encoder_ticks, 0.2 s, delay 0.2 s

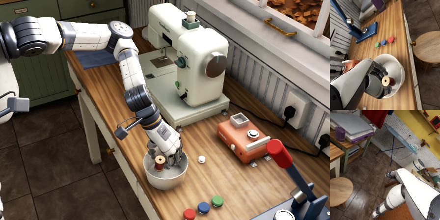R joints 102 11 -84 80 -115 87 -111, 530 34 300, 0 0 -100, 100 0 0, 96, tips 15 -12 123, 21 106 124, 4 106 125, -13 107 122, -28 104 102. L joints -38 67 23 115 44 -70 49, 315 428 47, -24 -2 -97, -83 -52 22, 32, tips 14 -24 124, 21 -70 126, 4 -70 126, -12 -70 122, -28 -72 109. Torso joints 589. Camera 910 130 799, -68 36 -64, 47 88 0
3204,2170,1094,2958,742,3036,780,96,15,-12,123,21,106,124,4,106,125,-13,107,122,-28,104,102,1613,2815,2313,3353,2548,1248,2610,32,14,-24,124,21,-70,126,4,-70,126,-12,-70,122,-28,-72,109,589

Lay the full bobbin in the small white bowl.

3204,2171,1094,2959,742,3036,780,96,15,-12,123,21,106,124,4,106,125,-13,107,122,-28,104,102,1610,2817,2332,3360,2559,1233,2604,32,15,-23,124,21,-71,126,4,-70,126,-12,-72,122,-28,-73,109,589
